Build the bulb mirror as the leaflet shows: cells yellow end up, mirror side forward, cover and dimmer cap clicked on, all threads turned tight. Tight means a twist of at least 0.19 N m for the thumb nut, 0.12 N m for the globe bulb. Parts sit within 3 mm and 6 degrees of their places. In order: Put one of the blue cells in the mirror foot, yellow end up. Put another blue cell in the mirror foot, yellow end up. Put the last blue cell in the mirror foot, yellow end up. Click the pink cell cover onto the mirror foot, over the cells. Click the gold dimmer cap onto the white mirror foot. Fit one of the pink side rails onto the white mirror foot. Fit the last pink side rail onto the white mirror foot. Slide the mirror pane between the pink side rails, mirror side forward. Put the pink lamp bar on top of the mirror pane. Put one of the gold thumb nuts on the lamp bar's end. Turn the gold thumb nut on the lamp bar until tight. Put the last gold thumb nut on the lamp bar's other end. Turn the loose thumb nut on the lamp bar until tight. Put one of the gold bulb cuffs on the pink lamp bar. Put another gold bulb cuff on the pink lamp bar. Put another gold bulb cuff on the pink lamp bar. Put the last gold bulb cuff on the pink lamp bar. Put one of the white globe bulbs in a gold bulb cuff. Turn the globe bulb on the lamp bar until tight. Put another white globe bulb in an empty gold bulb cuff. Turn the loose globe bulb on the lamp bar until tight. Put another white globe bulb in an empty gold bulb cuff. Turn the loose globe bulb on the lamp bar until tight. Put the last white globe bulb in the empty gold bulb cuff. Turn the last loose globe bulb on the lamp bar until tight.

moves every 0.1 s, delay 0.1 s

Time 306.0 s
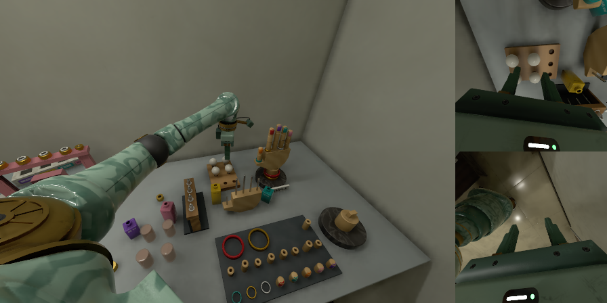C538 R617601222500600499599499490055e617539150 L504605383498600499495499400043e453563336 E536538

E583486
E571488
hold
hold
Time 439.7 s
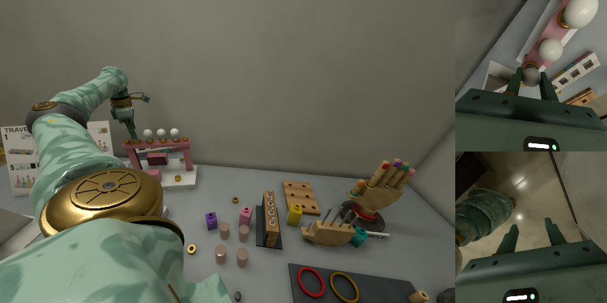C534 R607602179500600499589499453055e581541112 L404579401501600500533500405034e412532330 E558534

L501497500502551500500
L501497500502551500500
L500497500502551500500
L500497499502551499500
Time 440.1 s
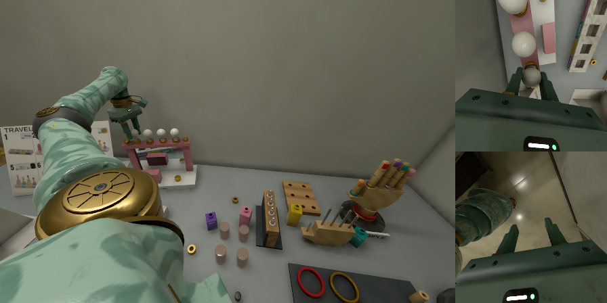C534 R607602178500600499589499453055e581541112 L404579401501600499458500409034e413535331 E558534

L500497499502551499500
L500497499501551500500
L500497499501550500500
L500496499501543500500
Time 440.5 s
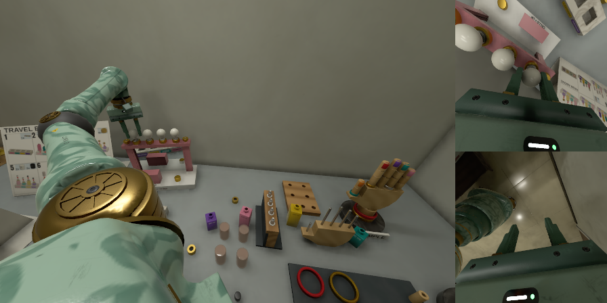C534 R607602178500600499589499453055e581541112 L404579401500600499407500464034e413538331 E558534

L500497499501534500500
L499497499500519500500
L499496499500506500500
hold
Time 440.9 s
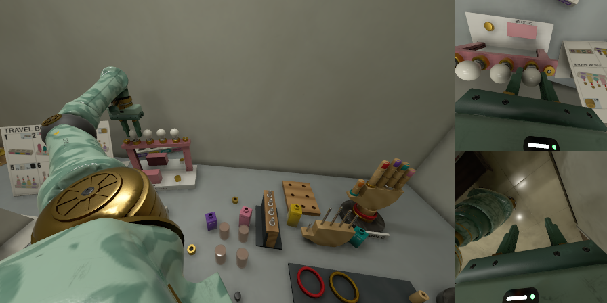C534 R607603179500600499589499453055e581541112 L404579401500600499400500505034e413539331 E558534

L499496499500500500500
hold
L500499499
hold
hold
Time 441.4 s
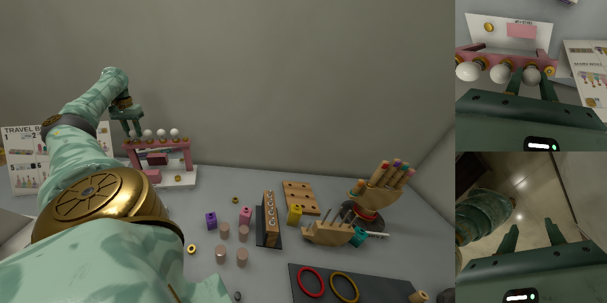C534 R607603179500600499589499453055e581541112 L404579402500600500400500506034e413540332 E558534

hold
L499498499500499500512
L499497499500496500500
L499497499500485500500
L499499499500471500500
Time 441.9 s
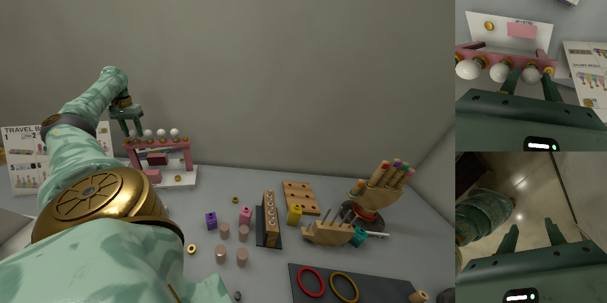C534 R607603179500600499589499453055e581541112 L404579401500600500400500500046e413539332 E558534

L499500499500457500500
L500500499500447500500
L500499499500444500500
L499499499500443500500e499494500
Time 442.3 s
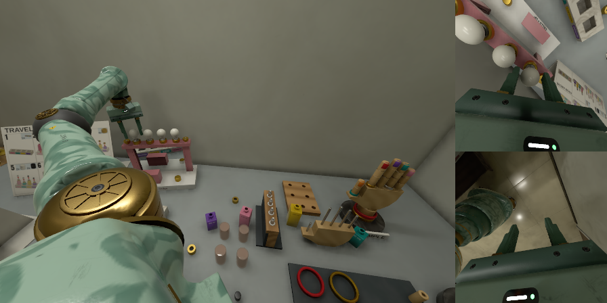C534 R607603179500600499589499453055e581541112 L404579401500600500422500437046e412536331 E558534

L499500499500442499500
L500501499500442499500
L500500499499443500500
L500499499499443500500
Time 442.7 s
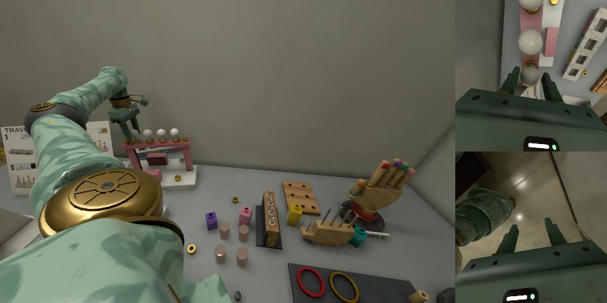C534 R607603179500600499589499453055e581541112 L404579401500600500498500400046e412533330 E558534

L501500500500442500500
L501500499500443500500
L500500499499443500500
L500499499499443500500e503491501
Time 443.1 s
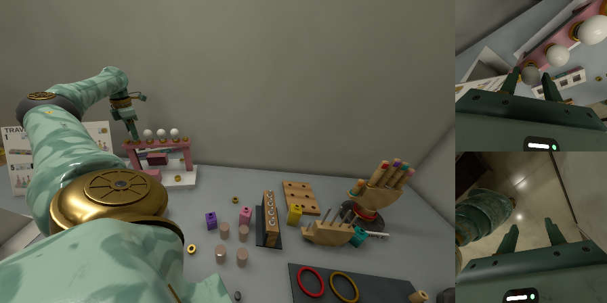C534 R607603179500600499589499453055e581541112 L404579401500600500575500434046e412527329 E558534

L500500500500443500500
L500500500500442500500
L500500499500442500500
L500499500500443500500
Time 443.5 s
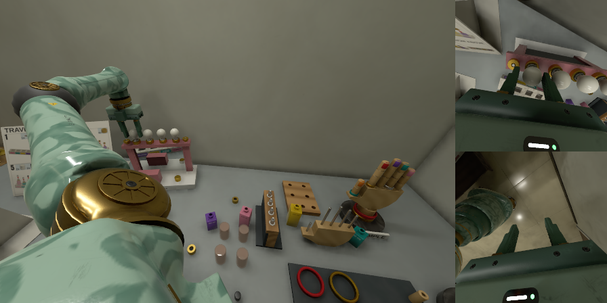C534 R607602179500600499589499453055e581541112 L404578401500600500599500515046e414523329 E558534

L500499500500443500500e503494501
L500500500500443500500e501498501
L500500500500443499500e500500500
L499500500500444500500e500500501
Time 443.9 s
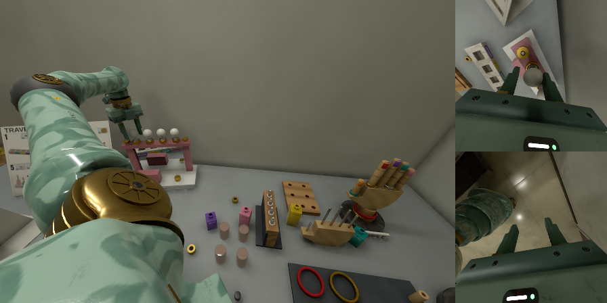C534 R607602179500600499589499453055e580541112 L404578401500600500553500585046e415520330 E558534

L500500500500452500500e499501500
L500499500500464500500
L500499499500480500500
L500499500500493500500
